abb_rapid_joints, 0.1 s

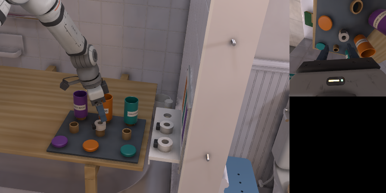R joints 7 45 96 -21 30 63, 661 -110 123, 14 -20 -97, 80 61 -1, 60. Torso joints 582. Base. Camera -177 -507 735, 83 24 -50, 32 -95 7
MoveAbsJ [6.6,45.5,96.0,-20.8,30.5,63.3], vmax, fine, tool0;
g_MoveTo 59.9;
Set_torso [581.6];
Set_base [0.0,0.0,0.0];

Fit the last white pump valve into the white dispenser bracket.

MoveAbsJ [4.6,47.7,94.4,-20.9,29.5,62.1], vmax, fine, tool0;
Set_base [0.3,0.0,0.0];
